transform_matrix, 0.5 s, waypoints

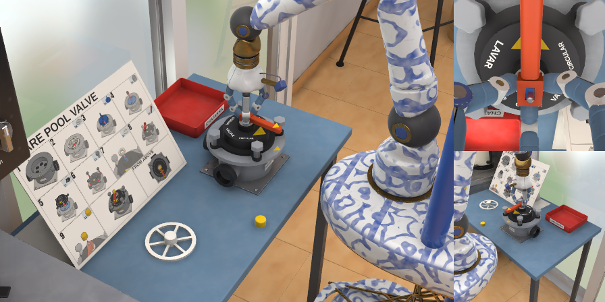R 447 55 160, 0 -1 -100, 51 86 -1, 21, tips 0 -19 146, 17 11 146, -14 8 146. Base. Camera -188 1262 1195, 38 -66 -64, -87 -49 0
matrix: -0.862 0.508 -0.004 0.447 0.508 0.862 -0.006 0.055 0.000 -0.007 -1.000 0.160; gripper: 0.021; thumb: 0.000 -0.019 0.146; index: 0.017 0.011 0.146; middle: -0.014 0.008 0.146
base: 0.000 0.000 0.000

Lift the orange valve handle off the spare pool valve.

matrix: -0.862 0.508 -0.004 0.446 0.508 0.862 -0.006 0.055 0.001 -0.007 -1.000 0.186; gripper: 0.006; thumb: 0.000 -0.013 0.143; index: 0.009 0.005 0.142; middle: -0.006 0.003 0.142
